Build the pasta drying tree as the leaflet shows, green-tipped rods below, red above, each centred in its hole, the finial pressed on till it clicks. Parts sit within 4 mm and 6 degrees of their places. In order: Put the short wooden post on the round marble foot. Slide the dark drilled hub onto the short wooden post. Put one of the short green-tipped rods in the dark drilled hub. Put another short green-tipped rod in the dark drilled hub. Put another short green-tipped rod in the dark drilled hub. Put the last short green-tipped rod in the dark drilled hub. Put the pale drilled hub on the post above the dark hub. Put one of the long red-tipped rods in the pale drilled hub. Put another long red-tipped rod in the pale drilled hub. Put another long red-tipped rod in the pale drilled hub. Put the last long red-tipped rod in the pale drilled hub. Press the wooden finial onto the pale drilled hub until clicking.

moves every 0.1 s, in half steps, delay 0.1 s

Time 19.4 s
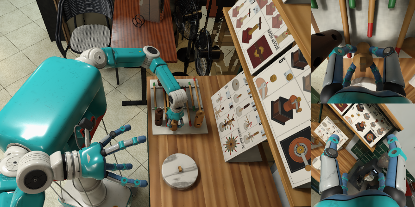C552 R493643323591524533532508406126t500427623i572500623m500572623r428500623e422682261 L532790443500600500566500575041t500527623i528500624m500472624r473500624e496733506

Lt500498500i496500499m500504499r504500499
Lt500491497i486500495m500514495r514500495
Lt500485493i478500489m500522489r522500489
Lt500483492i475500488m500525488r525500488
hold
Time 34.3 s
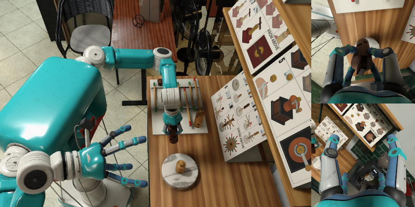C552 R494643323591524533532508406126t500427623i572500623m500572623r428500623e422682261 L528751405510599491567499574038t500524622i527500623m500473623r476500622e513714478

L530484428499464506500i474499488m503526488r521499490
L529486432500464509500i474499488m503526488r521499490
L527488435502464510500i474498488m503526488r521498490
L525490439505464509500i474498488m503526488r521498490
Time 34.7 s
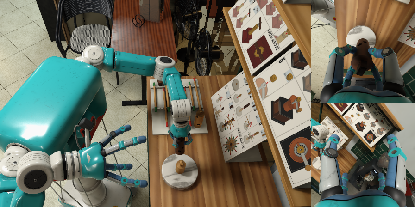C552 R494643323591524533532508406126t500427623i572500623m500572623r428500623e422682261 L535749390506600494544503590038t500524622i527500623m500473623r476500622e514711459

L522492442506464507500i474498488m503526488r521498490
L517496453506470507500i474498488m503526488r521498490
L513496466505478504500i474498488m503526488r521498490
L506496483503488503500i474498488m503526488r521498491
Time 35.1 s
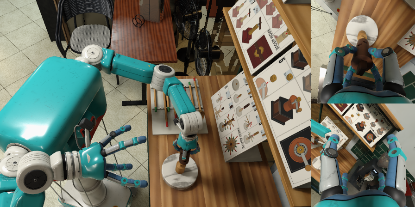C552 R494643323591524533532508406126t500427623i572500623m500572623r428500623e422682261 L539748379501600499522500598038t500524622i527500623m500473623r476500622e512707444

L500496496500496500500i474498488m504526488r521498491
Li474498488m504526488r521498491
Li474498488m504526488r521498490
Li474498488m504526488r521498490
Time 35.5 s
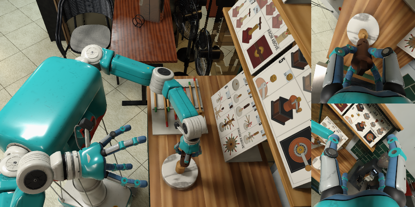C552 R494643323591524533532508406126t500427623i572500623m500572623r428500623e422682261 L540748377500600500518500598038t500524622i527500623m500473623r476500622e512707443

L497500501500500500500i474498488m504526488r521498490
L496504505i474498487m504526487r521498490
L497506507i474498487m504526487r521498490
L497506507i474498487m504526487r521498490
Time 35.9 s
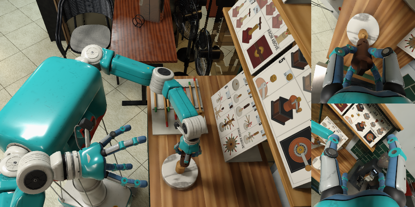C552 R494643323591524533532508406126t500427623i572500623m500572623r428500623e422682261 L540750378500600500518500598037t500524622i527500623m500473623r476500622e512708444

L496506505499500502500t501485494i474498488m504526488r521498490
L496506505i474498488m504525488r520498490
L495504506i474498488m504526488r520498491
L495506506i474498488m504526488r520498491
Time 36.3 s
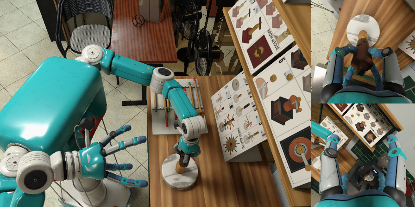C552 R494643323591524533532508406126t500427623i572500623m500572623r428500623e422682261 L539751379499600500518500598038t500524623i527500623m500473623r476500622e512710445

L495506506i474498488m504526488r520498491
L497506507i474498488m504526488r520498491
L497506507499500502500i474498488m504526488r520498491
L496506505i474498488m504526488r520498491
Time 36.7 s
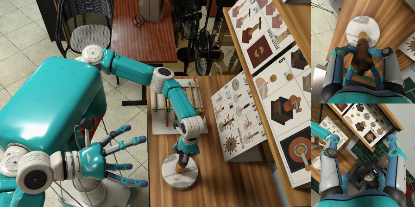C552 R494643323591524533532508406126t500427623i572500623m500572623r428500623e422682261 L539753380499600500518500598038t500524623i527500623m500473623r476500622e512711447

L494506504i474498488m504526488r520498491
L496506505i474498488m504526488r520498491
L497506503i474498488m504526488r520498491
L497506503i474498488m504526488r520498491
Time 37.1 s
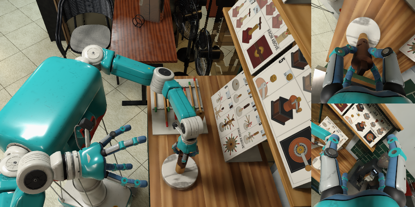C552 R494643323591524533532508406126t500427623i572500623m500572623r428500623e422682261 L538755381498600499518501598038t500524623i527500623m500473623r476500622e512713448

L497508501i474498488m505526488r520498491
L499508502t501485494i474498488m505526488r520497491
L497508501t501485494i474498488m505526488r520497491
L497506501t501485494i474498488m505526488r520497491
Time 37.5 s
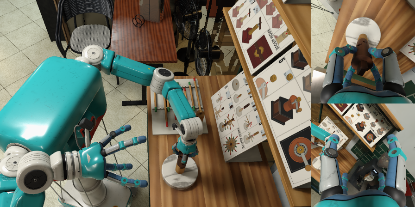C552 R494643323591524533532508406126t500427623i572500623m500572623r428500623e422682261 L538758381498600499518501598038t500524623i527500623m500473623r476500622e512714448

L498506499i474498488m505526488r520497491
L498508499i474497488m505526488r520497491
L497508501i474497488m505526488r520497491
L499508502i474497488m505526488r519497491
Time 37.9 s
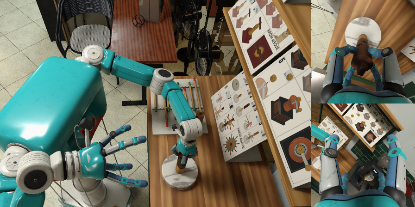C552 R494643323591524533532508406126t500427623i572500623m500572623r428500623e422682261 L538760381498600499518501598038t500525623i527500623m500473623r476500622e512715448

L499508502t501485494i474497488m505526488r519497491
L498506499t501485494i474497488m505526488r519497491
L498506499t501485494i474497488m505525488r519497491
Lt501485494i475497488m505525488r519497491
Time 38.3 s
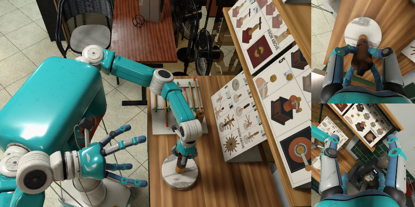C552 R493643323591524533532508406126t500427623i572500623m500572623r428500623e422682261 L538761381499600499518501598038t500524623i527500623m500473623r476500622e512716448

L499504502i475497488m505526487r519497491
L500498500t501485494i475497489m505525488r519497492
Li475497488m505525488r519497491
Li475497488m505525488r519497491
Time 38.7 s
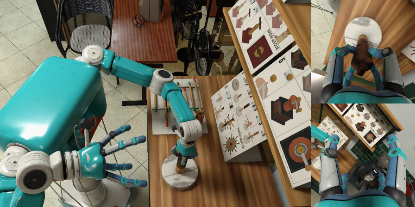C552 R493643323591524533532508406126t500427623i572500623m500572623r428500623e422682261 L538761381498600499518501598038t500524623i527500623m500474623r476500622e512716448

L497498501i475497488m505525488r519497491
Lt501485494i474497488m505525488r519497492
Lt501485494i474497488m505525488r519497492
Lt501489496i480498492m502519492r514498494
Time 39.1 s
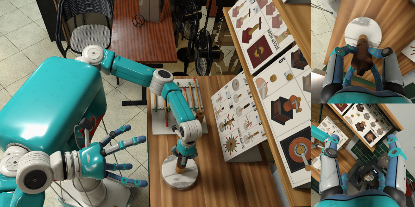C552 R494643323591524533532508406126t500427623i572500623m500572623r428500623e422682261 L538761381498600499518501598038t500524623i527500623m500474623r476500622e512716448

Lt500496499i493499498m502507498r505499498
Lt500501500i501500500m500499500r499500500
L499500502t500502500i502500500m500498500r498500500
Lt500503500i503500500m500497500r497500500
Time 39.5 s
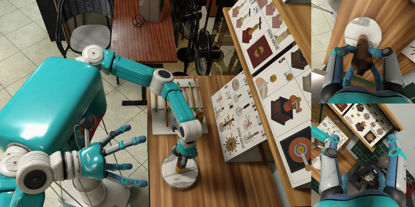C552 R493643323591524533532508406126t500427623i572500623m500572623r428500623e422682261 L538761381498600499518501598041t500526623i529500623m500472623r474500623e512716448

Lt500504500i503500500m500497500r496500500
Lt500506500i505500500m500495500r494500500
Li503500500m500497500
Lt500503500r496500500
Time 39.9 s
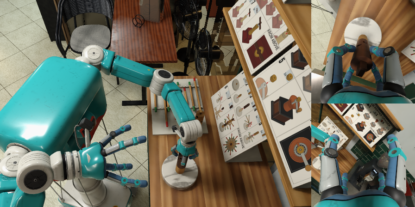C552 R494643323591524533532508406126t500427623i572500623m500572623r428500623e422682261 L538762381498600499518501598052t500532623i534500623m500467623r469500623e512716448

hold
hold
hold
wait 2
L497492501
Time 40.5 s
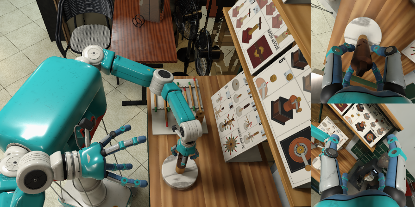C552 R494643323591524533532508406126t500427623i572500623m500572623r428500623e422682261 L538762381498600499518501598053t500533623i534500623m500467623r467500623e512716448

L497472501
L497448501
L497432501498500499500
L497430507496500500500e509460515
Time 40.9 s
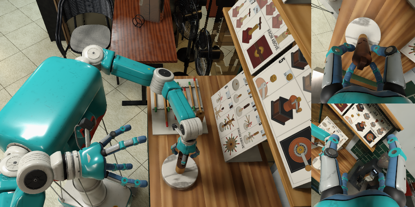C552 R494643323591524533532508406126t500427623i572500623m500572623r428500623e422682261 L538755381499600499518501598053t500533623i534500623m500467623r467500623e512712448

L490448533484500497500e515474564
L481468557471500496500
L475486579465502495500
L474492587464504492500
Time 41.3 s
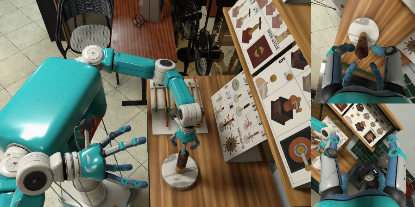C552 R494643323591524533532508406126t500427623i572500623m500572623r428500623e422682261 L536745389501599484519515597053t500533623i534500623m500467623r467500623e514712468

L471498594465506491500
L469500602465506491500e447552647
L471506608470508489500
L472510610473508486500
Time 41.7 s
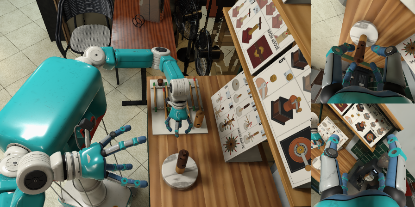C552 R494643323591524533532508406126t500427623i572500623m500572623r428500623e422682261 L530745409506591459524539589053t500533623i534500623m500467623r467500623e504721500

L473514608480508486500
L474518607486508487500
L474524607493508486500
L475526605498508484500
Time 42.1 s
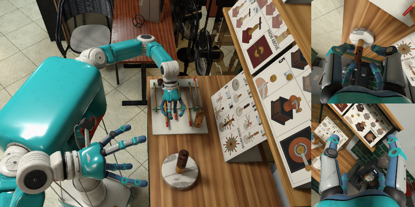C552 R494643323591524533532508406126t500427623i572500623m500572623r428500623e422682261 L525749432513583446534547582053t500533623i534500623m500467623r467500623e483721526

L475528605505510485500
L475530605509510484500
L476532601514508484500
L473534598517508486500e416462536
